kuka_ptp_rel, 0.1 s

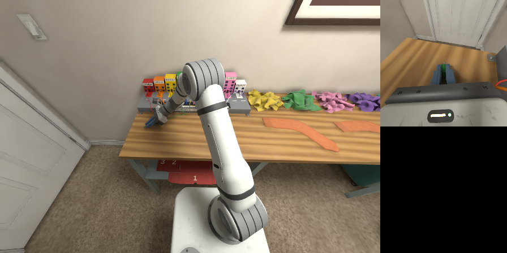R joints -25 41 100 70 63 45, 493 410 15, -31 78 -54, 93 37 0, 10. Torso joints 350. Base. Camera 1 151 578, 65 1 -76, 2 -100 0

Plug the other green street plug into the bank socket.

PTP_REL {A1 0.37, A2 -1.10, A3 -0.49, A4 -1.35, A5 0.26, A6 1.48}
GRIP(0.3)
